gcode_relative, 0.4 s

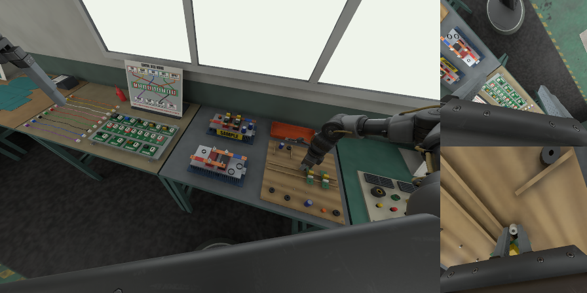R 457 -492 851, 0 0 -100, 67 -75 0, 16. L 400 320 1362, 0 0 -100, -22 98 0, 110. Base. Camera 124 -10 1532, 61 -8 -79, -14 -99 0

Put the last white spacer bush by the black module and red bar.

T1 G91 G1 X0.0 Y1.4 Z5.9 A0.0 B0.0 C0.0 S0.0
